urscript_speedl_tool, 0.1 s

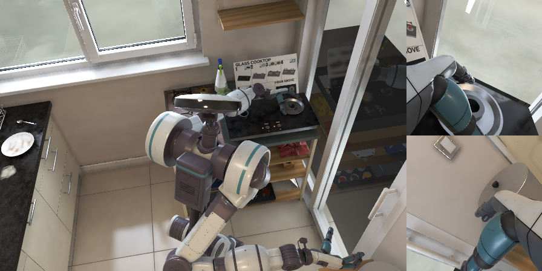R 477 1410 628, 71 17 68, 67 12 -73, 119, tips 21 -14 152, 30 130 154, 6 130 155. L 447 1562 1614, 62 58 -52, -71 14 -69, 119, tips 25 23 147, 29 -123 155, 5 -136 153. Base. Camera 1660, -6 74 67, 100 8 0

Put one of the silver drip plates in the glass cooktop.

speedl(in_tool([0.000, 0.000, 0.000, 0.00, 0.00, 0.00]), a=5) # right
rq_move(0) # right
set_thumb([0.000, 0.000, 0.000]) # right
set_index([0.000, 0.000, 0.000]) # right
set_middle([0.000, 0.000, 0.000]) # right
speedl(in_tool([-0.010, 0.001, 0.019, -0.09, 0.02, -0.12]), a=5) # left
rq_move(5) # left
set_thumb([-0.012, 0.010, -0.003]) # left
set_index([0.000, 0.000, 0.000]) # left
set_middle([0.003, -0.017, -0.008]) # left
set_base([0.000, 0.000, 0.00])
